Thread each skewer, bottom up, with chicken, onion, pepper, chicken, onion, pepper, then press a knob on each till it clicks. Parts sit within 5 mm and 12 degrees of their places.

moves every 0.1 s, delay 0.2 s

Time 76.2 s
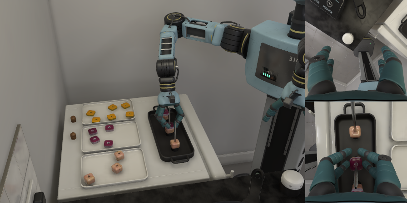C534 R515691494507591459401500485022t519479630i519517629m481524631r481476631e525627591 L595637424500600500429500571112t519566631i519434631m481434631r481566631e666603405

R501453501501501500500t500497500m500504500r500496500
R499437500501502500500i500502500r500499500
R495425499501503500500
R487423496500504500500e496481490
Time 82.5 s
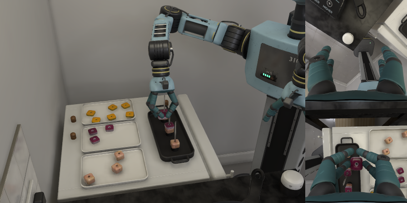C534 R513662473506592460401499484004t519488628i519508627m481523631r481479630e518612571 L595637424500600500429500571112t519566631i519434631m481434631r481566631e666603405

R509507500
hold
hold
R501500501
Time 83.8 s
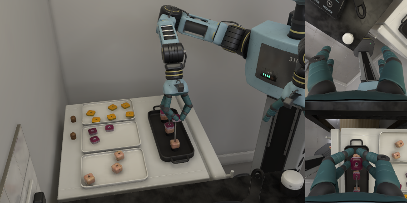C534 R520665472508591460402500482004t519488628i519508627m481523631r481479630e518612571 L595637424500600500429500571112t519566631i519434631m481434631r481566631e666603405

hold
R501501501500499500500
R501504501499498500500
R501507501
R501510501
R501511501
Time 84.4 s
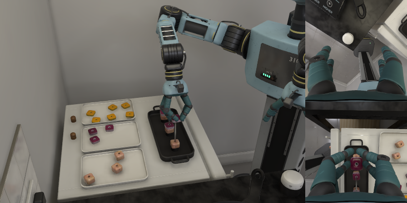C534 R520666472508591460402500480004t519488628i519508627m481523631r481479630e518613571 L595637424500600500429500571112t519566631i519434631m481434631r481566631e666603405

R501512501
R501511501
R501510501
R501509500
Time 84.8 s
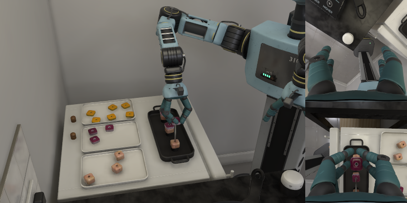C534 R520669472508591459402500480004t519488628i519508627m481523630r481479630e518614571 L595637424500600500429500571112t519566631i519434631m481434631r481566631e666603405

hold
hold
hold
R501502501
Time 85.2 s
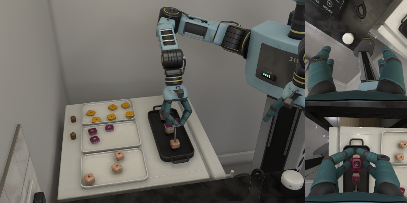C534 R520671472508591460402500480004t519488628i519508627m481522630r481479630e517614571 L595637424500600500429500571112t519566631i519434631m481434631r481566631e666603405

hold
Rr500513496
R501501501t500497500i500504501m500489497r500509497
R501499501t500490502i500512503m500498500r500501500
R500495501t500486503i500518504m500504501r500495501
R501490500t500488502i500516503m500505501r500494501
R501484500m500505500r500494500
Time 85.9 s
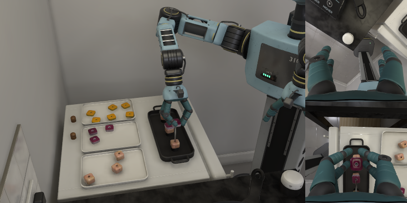C534 R520671472508591460402500480022t519479630i519518630m481524631r481477631e518614571 L595637424500600500429500571112t519566631i519434631m481434631r481566631e666603405

R501482500m500503500r500497500
R501485500m500501500
hold
hold
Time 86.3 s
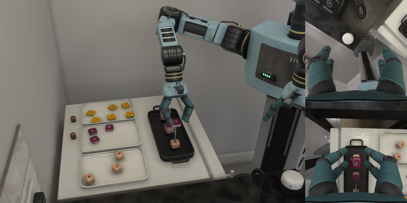C534 R520666472508591459402500480038t519473631i519527631m481528631r481472631e518613571 L595637424500600500429500571112t519566631i519434631m481434631r481566631e666603405

hold
hold
R501500501t500511500i500489500m500489500r500511500
R501502501t500512500i500488500m500488500r500512500
R501503501t500511500i500488500m500488500r500512500
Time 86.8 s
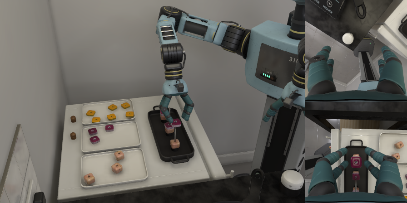C534 R520665472508591460402500480035t519475631i519526631m481526631r481474631e518613571 L595637424500600500429500571112t519566631i519434631m481434631r481566631e666603405

R501505500t500503499i500495499m500494499r500505499
R501510500t500503500i500496500m500496500r500504500
R501517500t500503499i500496498m500496498r500504498
R501528501t500502500i500499500m500498500r500502500e498505496
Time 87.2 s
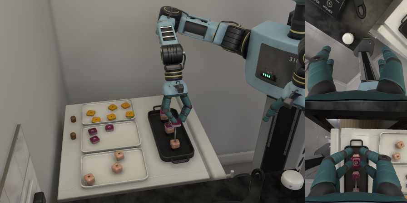C534 R520667472508591460402500480014t519485631i519515631m481515631r481485631e518613571 L595637424500600500429500571112t519566631i519434631m481434631r481566631e666603405

R501540501t500502499i500496499m500496499r500504499e497508495
R501550502t500504499i500492498m500492498r500508498e497509493
R500553502t500507497i500488495m500488496r500511496
R500548502t500498501i500503501m500504502r500496502
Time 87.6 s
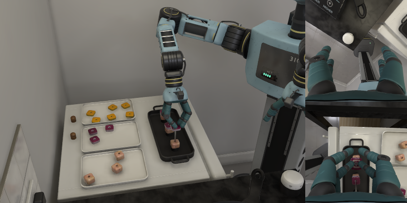C534 R520676472508591460402500480006t519488630i519510630m481510629r481490629e517615570 L595637424500600500429500571112t519566631i519434631m481434631r481566631e666603405

R500539503m500507503r500493504
R500528503m500509504r500491504
Rm500508504r500491504
R500509502500500500500m500508503r500492503
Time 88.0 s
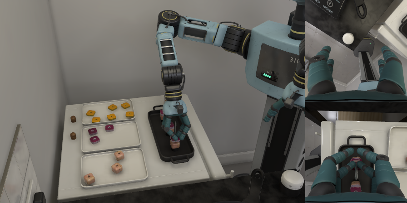C534 R520688472508591460402500480009t519487631i519512630m481510630r481490630e516618568 L595637424500600500429500571112t519566631i519434631m481434631r481566631e666603405

Rm500508503r500492503
Rr500491503
Rm500509503
R500505501t500494500i500507500m500516503r500484503
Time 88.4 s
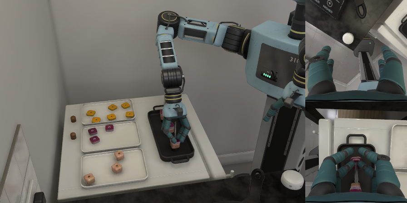C534 R520689472508591460402499480010t519487631i519513631m481511630r481489630e516618568 L595637424500600500429500571112t519566631i519434631m481434631r481566631e666603405

R500501501t500482500i500519500m500531501r500469501
R500496501m500534500r500465500
R500484500i500512500m500523499r500476499
R501467501500501500500m500501499r500498499
R500447503500505500500m500492500r500508500
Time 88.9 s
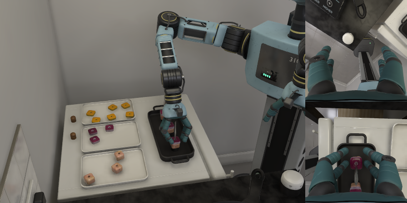C534 R519689472508591460402500480042t519471631i519529631m481538632r481462631e516618568 L595637424500600500429500571112t519566631i519434631m481434631r481566631e666603405

R496433507500509500500m500491500r500509500
R482432519500513500500r500506500
R467443534500516500500e512496533
R452465549500519500500
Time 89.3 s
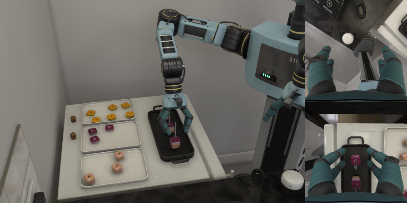C534 R519673473506591459401500485047t519469631i519531631m481533631r481466631e518615573 L595637424500600500429500571112t519566631i519434631m481434631r481566631e666603405

R443487558500521500500
R439508563500523500500
R438521564501524500500
R438530564501524500500
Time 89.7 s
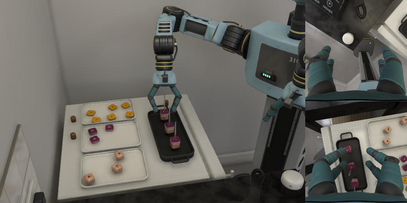C534 R504662487498591458400500505047t519469631i519531631m481532631r481468631e523619586 L595637424500600500429500571112t519566631i519434631m481434631r481566631e666603405

R439534563501524500500
R439536563501524500500
R439536564501524500500
R440536564501524501500
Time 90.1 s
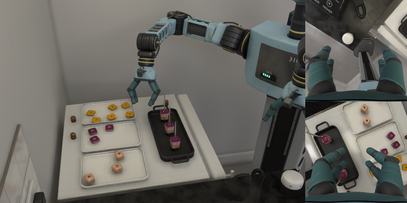C534 R485670507488591460405501530047t519469631i519531631m481532631r481468631e529628596 L595637424500600500429500571112t519566631i519434631m481434631r481566631e666603405

R440536564501523501500
R441537563501521501500
R444537560501518501500
R454537550501515501500
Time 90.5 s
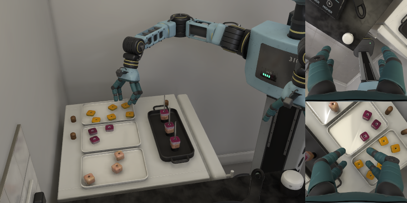C534 R466681526480591464415501552047t519469631i519531631m481532631r481468631e532630600 L595637424500600500429500571112t519566631i519434631m481434631r481566631e666603405

R467534537501511501500
R481527523
R491520512
hold
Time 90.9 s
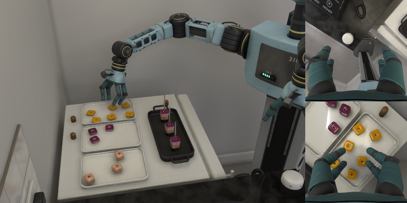C534 R452693541475591468424502564047t519469631i519531631m481532631r481468631e531630598 L595637424500600500429500571112t519566631i519434631m481434631r481566631e666603405

R500505502501501501500
hold
R501500500
hold
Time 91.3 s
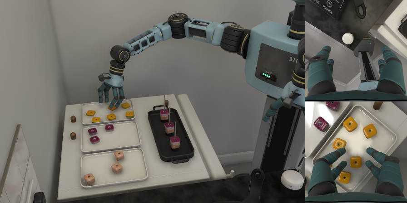C534 R451697543473591469425501566047t519469631i519531631m481532631r481468631e530630597 L595637424500600500429500571112t519566631i519434631m481434631r481566631e666603405

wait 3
R502499500
hold
hold
R503503500
R503508500
R503511500
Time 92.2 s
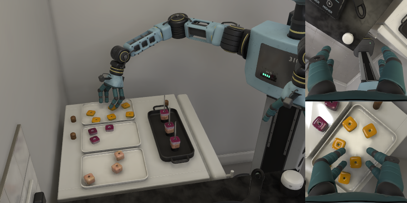C534 R451697543473591469425500566047t519469631i519531631m481532631r481468631e530630598 L595637424500600500429500571112t519566631i519434631m481434631r481566631e666603405

R502510500
R502506500
hold
hold
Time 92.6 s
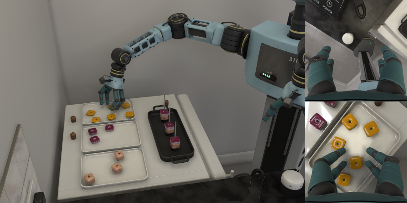C534 R451700543473591469425500566047t519469631i519531631m481532631r481468631e530630597 L595637424500600500429500571112t519566631i519434631m481434631r481566631e666603405

hold
hold
R501500500t500512500i500488500m500488500r500512500
R501501500
Rt500512500i500488500m500488500r500512500
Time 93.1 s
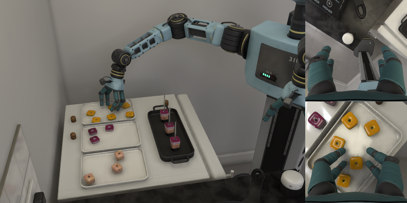C534 R451701543473591469425500566046t519469631i519531631m481532631r481468631e530630597 L595637424500600500429500571112t519566631i519434631m481434631r481566631e666603405

Rt500501499i500498499m500497499r500503499
R501502500t500502499i500496498m500493498r500507498
Rt500504498i500491497m500487496r500512496
Rt500506497i500489496m500485495r500515495
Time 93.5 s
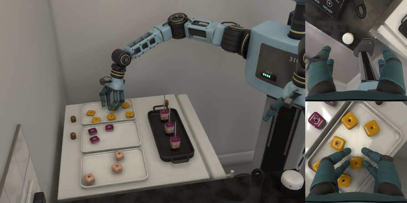C534 R451701543473591469425500566023t519480630i519520630m481524631r481477631e530630597 L595637424500600500429500571112t519566631i519434631m481434631r481566631e666603405

Rt500505498
R502499500t500502499m500486496
R504490499500499500500i500499500r500513496
R508478497500497500500
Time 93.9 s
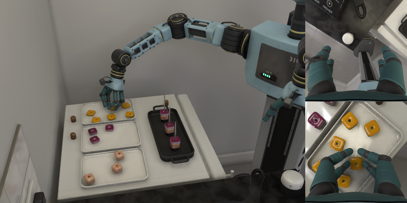C534 R451701543473591469425500566007t519486628i519510627m481523630r481478630e530630597 L595637424500600500429500571112t519566631i519434631m481434631r481566631e666603405

R522463491500490500500
R538452484500483500500
R554447478500476500500
R563446474500472500500
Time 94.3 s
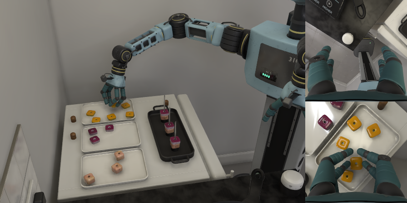C534 R456693541476591467420500560007t519486628i519510627m481522630r481478630e533631600 L594637424500600500429500571112t519566631i519434631m481434631r481566631e666603405

R568448473500468500500e515507513
R570449472500465500500e511506509
R572451471500464499500e506504505
R574453471500464499500e501503500
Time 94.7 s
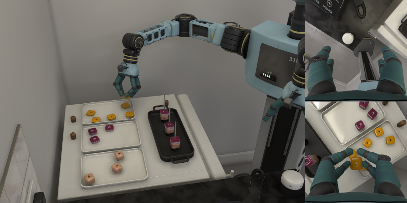C534 R475676532486591461405499533007t519486628i519510627m481522630r481478630e539633606 L595637424500600500429500571112t519566631i519434631m481434631r481566631e666603405

R576462470500467499500
R575471471500470499500
R566486475500476499500
R553498480500482499500
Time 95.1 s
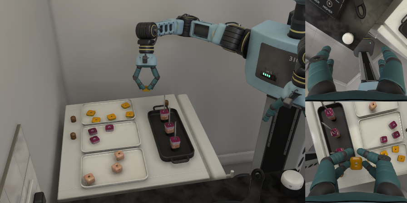C534 R498664522500591459400499498007t519486628i519510627m481522630r481478630e540634606 L595637424500600500429500571112t519566631i519434631m481434631r481566631e666603405

R535506487500489499500
R519508493
R509507498
hold
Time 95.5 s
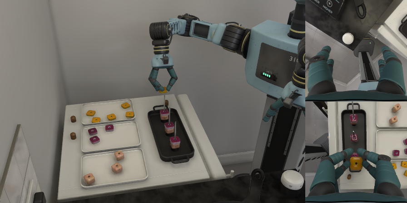C534 R511664517506591460402499482007t519486628i519510627m481522630r481478630e539633606 L595637424500600500429500571112t519566631i519434631m481434631r481566631e666603405

hold
hold
hold
R501499500
R501500500
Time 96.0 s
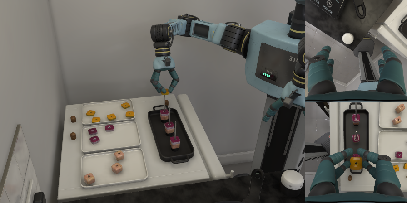C534 R512665517507591460402500482007t519486628i519510627m481522630r481478630e540633606 L595637424500600500429500571112t519566631i519434631m481434631r481566631e666603405

R502502500500500499500
R502505500
R502508500500501499500
R502510500
R502511500
R501511500
